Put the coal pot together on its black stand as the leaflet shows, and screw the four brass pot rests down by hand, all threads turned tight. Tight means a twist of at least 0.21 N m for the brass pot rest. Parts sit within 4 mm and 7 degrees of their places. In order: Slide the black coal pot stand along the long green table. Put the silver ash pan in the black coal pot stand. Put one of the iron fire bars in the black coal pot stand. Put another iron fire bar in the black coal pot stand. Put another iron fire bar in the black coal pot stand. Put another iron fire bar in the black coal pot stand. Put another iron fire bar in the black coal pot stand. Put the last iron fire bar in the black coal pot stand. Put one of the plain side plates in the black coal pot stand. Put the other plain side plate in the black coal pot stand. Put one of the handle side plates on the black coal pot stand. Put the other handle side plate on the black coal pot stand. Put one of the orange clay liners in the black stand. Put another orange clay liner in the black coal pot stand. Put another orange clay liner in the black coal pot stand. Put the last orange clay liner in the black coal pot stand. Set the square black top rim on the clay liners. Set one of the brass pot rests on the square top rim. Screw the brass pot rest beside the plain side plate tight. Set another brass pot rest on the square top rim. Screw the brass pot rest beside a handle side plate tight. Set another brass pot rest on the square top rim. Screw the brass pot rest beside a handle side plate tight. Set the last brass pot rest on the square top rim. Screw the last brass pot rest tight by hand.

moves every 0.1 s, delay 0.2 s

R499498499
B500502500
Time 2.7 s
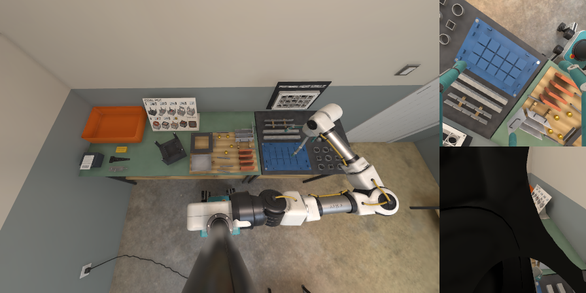C567 R619708344500600500400500494175t500404700i583548700m417548700e642646256

B501508500
B502516500
B503525500
B503533500
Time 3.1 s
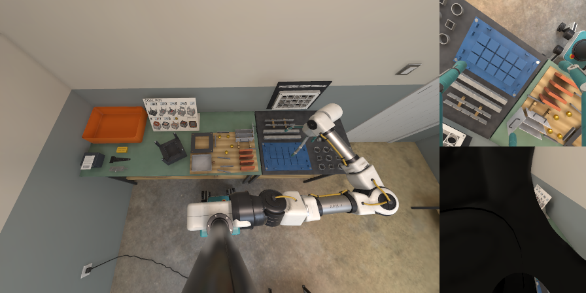C567 R617708344499600500400499494175t500404700i583548700m417548700e639647256

B504540500
B505546500
B505551500
R498499499 B506556500
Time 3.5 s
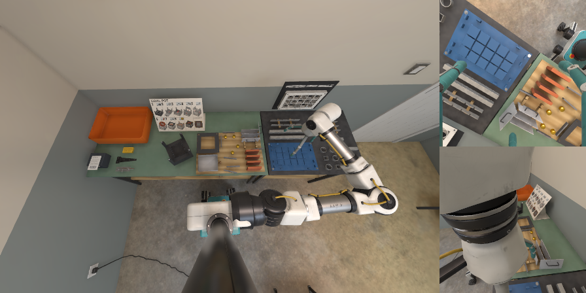C567 R616708344500600500400500494175t500404700i583548700m417548700e639647257

B506561500
B507564500
B507567501
B507569500
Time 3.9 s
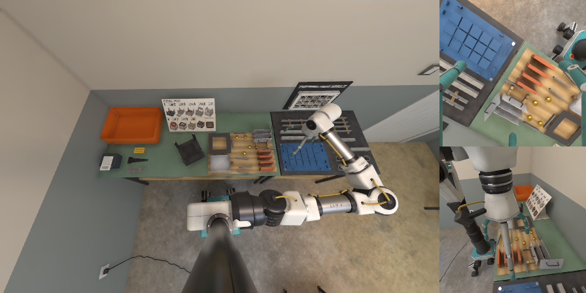C567 R617708344500600500400500494175t500404700i583548700m417548700e640647256

B507570500
B507570500
B507569500
B507566500
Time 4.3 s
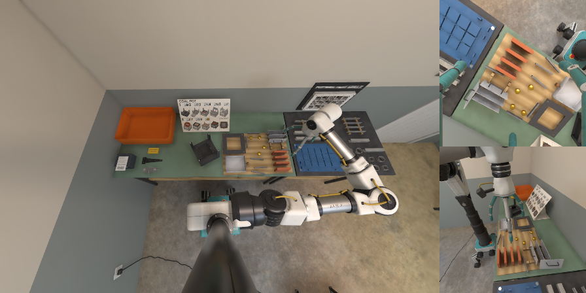C567 R618708344500600500400500494175t500404700i583548700m417548700e641647256

B507563501
B506559501
B506554500
B505549500
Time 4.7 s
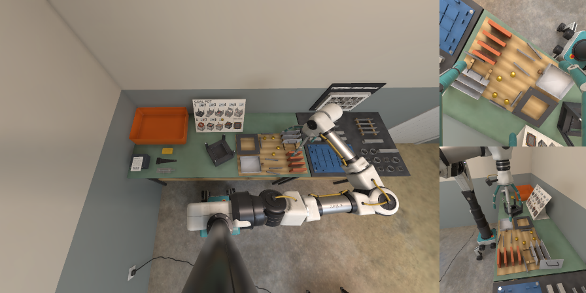C567 R619708344500600500400500494175t500404700i583548700m417548700e643646256

B504543500
B503536500
B503529500
B503521500
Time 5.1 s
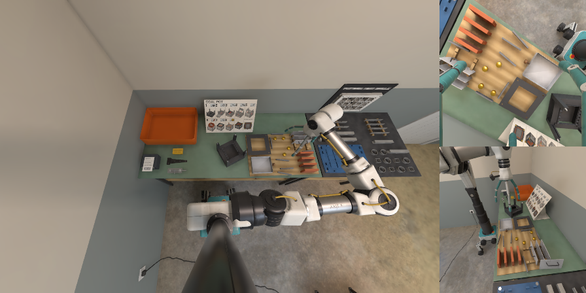C567 R621707344500600500400500494175t500404700i583548700m417548700e644646256

B502513500
hold
hold
hold
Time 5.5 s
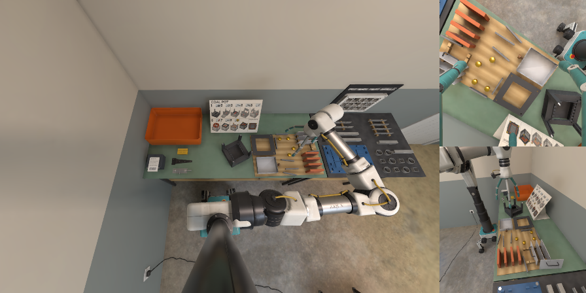C567 R622708344500600500400500494175t500404700i583548700m417548700e645646255

hold
hold
hold
R492493500t500505500i495497500m505497500
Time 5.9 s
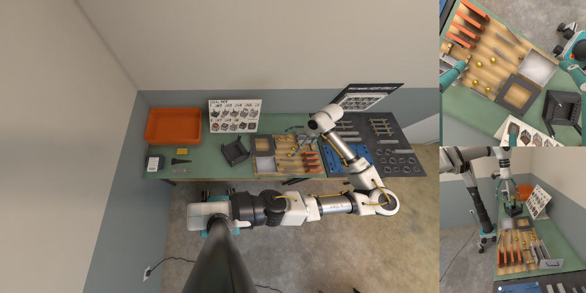C567 R619708344500600500400500494175t500404700i583548700m417548700e642646256

R487490502500499500500t500511500i491495500m509495500
R472490507500497500500t500512500i490494500m510494500
R456494512500495500500t500511500i491495500m509495500
R440500516500494500500t500511500i490495500m510495500
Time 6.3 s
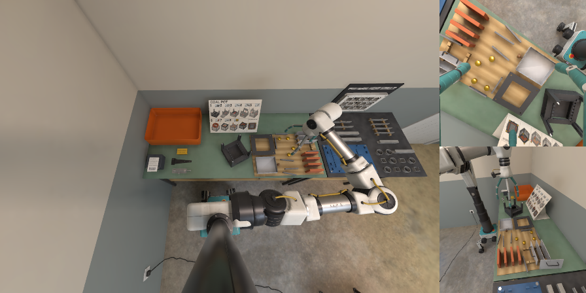C567 R616706345500600500400500493157t500415700i574542700m426542700e642648258

R431505518500493500500t500511500i491495500m509495500
R426510517500492500500t500511500i491494500m509494500
R424514516500492500500t500511500i491494500m509494500
R424517515500492500500t500511500i490494500m510495500
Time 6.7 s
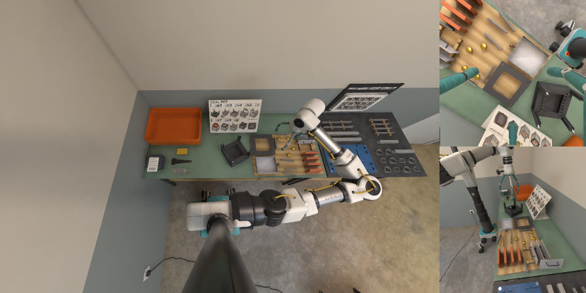C567 R596707351500600500401500485128t500430700i561535700m439535700e639656274

R424518514500492500500t500511500i490495500m510495500e475526554
R424520513500492500500t500511500i490495500m510494500
R424521512501492500500t500511500i490494500m510494500e470517550
R424523511501492501500t500512500i490494500m510494500e468515547
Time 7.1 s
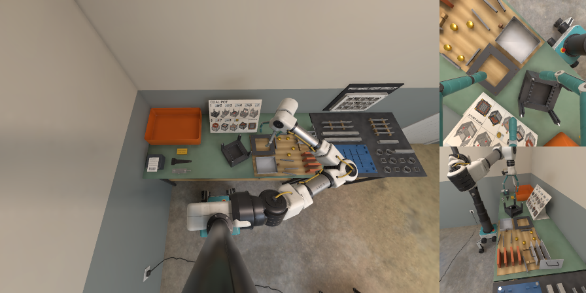C567 R571713356501600499403500477098t500445700i548528700m452528700e631665293

R425524510501492501500t500512500i490494500m510494500e467508545
R426526509500492501500t500512500i490494500m510494500e463510544
R427528508500492500500t500512500i489494500m511494500
R427530507500492500500t500506500i490494500m510494500
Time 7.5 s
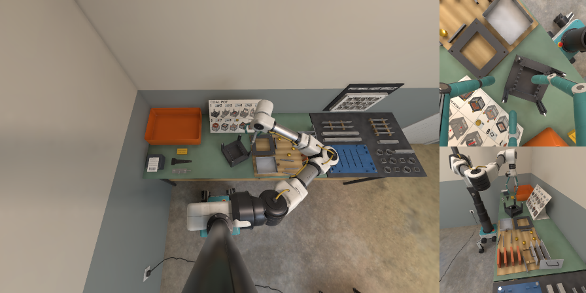C567 R548722360500600499405500468067t500462700i535520700m465520700e620670309

R428532506501492501500t500505500i495497500m505497500
R429535505501492501500t500504499i496498499m504498499
R432538504501493501500t500502500i499499500m501499500
R440542502501494500500
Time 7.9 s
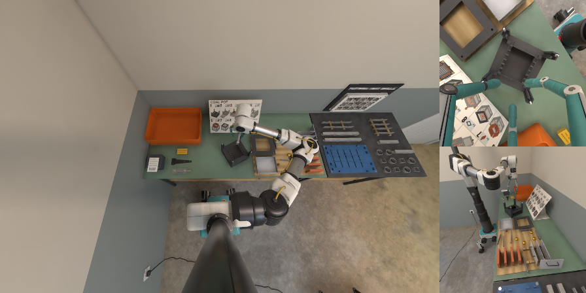C567 R525732363500600499409500459047t500471700i526515700m474515700e604677322

R450543501501495500500
R466537500
R480528499501498501500
R491516499
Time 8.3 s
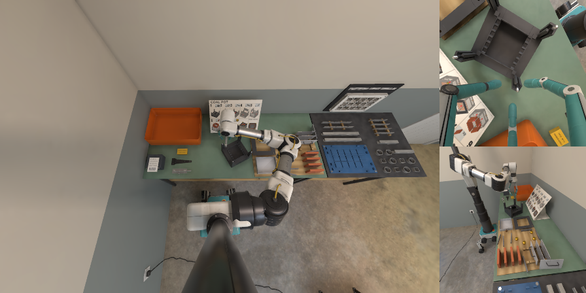C567 R508746364501600499411500454046t500471700i526514700m474514700e591686328

hold
R498502499
hold
hold
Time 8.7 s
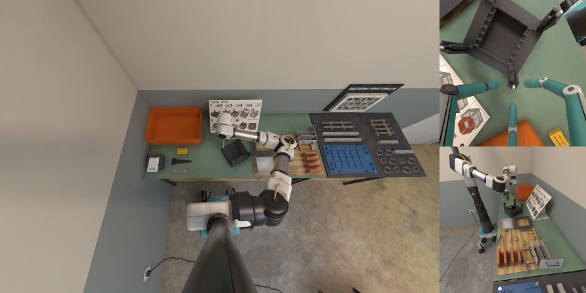C567 R506750364500600500412500453046t500471700i526514700m474514700e589688328

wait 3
R499498498
hold
R499498498
hold
hold
